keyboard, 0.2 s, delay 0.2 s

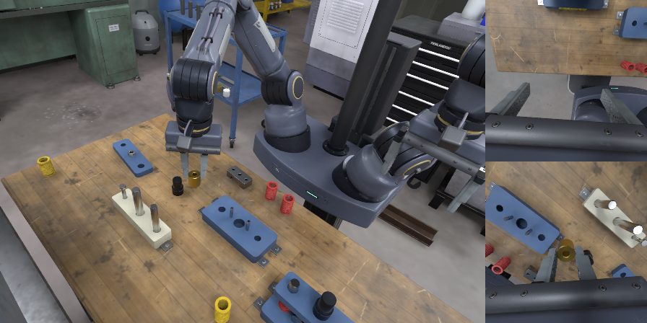R -66 468 505, -1 100 0, -100 -1 -1, 27. L 346 346 380, 0 100 0, -70 0 71, 110. Base. Camera 636, 6 64 76, 100 -9 0

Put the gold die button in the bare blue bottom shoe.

R> d40 f19 s8 q5 x27
